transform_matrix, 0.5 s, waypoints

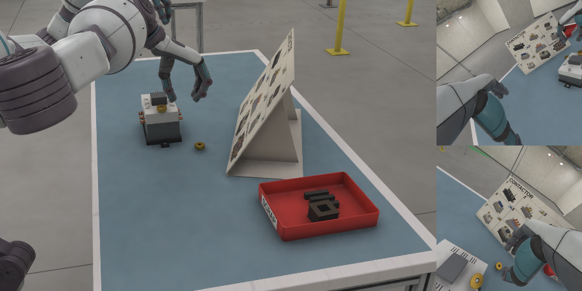R 684 210 158, 0 0 -100, 93 36 0, 40, tips 21 28 153, 34 87 155, 9 88 154. L 465 627 241, 0 0 -100, -100 0 0, 119, tips 21 14 152, 30 -130 154, 6 -130 154. Base. Camera 949 -972 676, -13 86 -49, 99 15 0
right matrix: -0.357 0.934 0.004 0.684 0.934 0.357 -0.001 0.210 -0.002 0.003 -1.000 0.158; gripper: 0.040; thumb: 0.021 0.028 0.153; index: 0.034 0.087 0.155; middle: 0.009 0.088 0.154
left matrix: 0.000 -1.000 0.001 0.465 -1.000 0.000 -0.001 0.627 0.001 -0.001 -1.000 0.241; gripper: 0.119; thumb: 0.021 0.014 0.152; index: 0.030 -0.130 0.154; middle: 0.006 -0.130 0.154
base: 0.000 0.000 0.000

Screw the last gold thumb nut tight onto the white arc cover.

right matrix: -0.641 0.768 -0.001 0.717 0.768 0.641 0.004 0.200 0.004 0.001 -1.000 0.145; gripper: 0.039; thumb: 0.020 0.028 0.153; index: 0.034 0.087 0.154; middle: 0.009 0.089 0.154
left matrix: 0.000 -1.000 0.000 0.465 -1.000 0.000 0.000 0.627 0.000 0.000 -1.000 0.240
